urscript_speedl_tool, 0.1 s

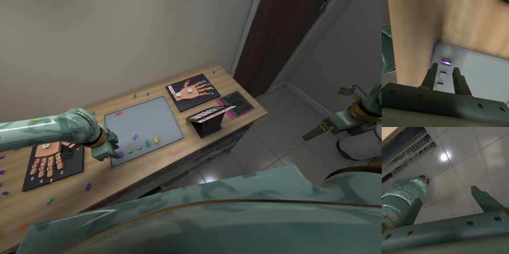R 476 417 206, 0 100 0, 98 0 21, 110. L -301 497 167, 0 100 0, -44 0 90, 34. Base. Camera 549, 0 87 49, 100 0 0

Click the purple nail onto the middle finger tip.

speedl(in_tool([0.000, 0.000, 0.000, 0.00, 0.00, 0.00]), a=5) # right
rq_move(0) # right
speedl(in_tool([0.012, 0.008, 0.036, 0.00, 0.00, 0.17]), a=5) # left
rq_move(177) # left
set_base([0.000, 0.000, 0.00])
